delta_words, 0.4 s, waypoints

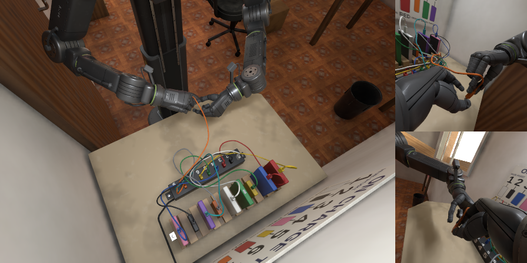R -20 597 384, 38 89 23, 91 -33 -24, 1, tips 12 29 105, 13 47 107, 5 37 53, -9 36 47, -18 35 43. L 4 609 384, -85 46 24, 24 -5 97, 11, tips 12 -22 105, 13 -57 106, 5 -36 62, -8 -34 56, -17 -33 50. Base. Camera 759, 1 90 43, 100 -1 0

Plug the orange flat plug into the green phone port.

R right 0 close 1t503520493i505478491m500500501r500500500l500500500 L left 14 down 6 away 4 tipnear 2 ccw 3 close 1t500500500i500501500m500500500l500500500 B500500500
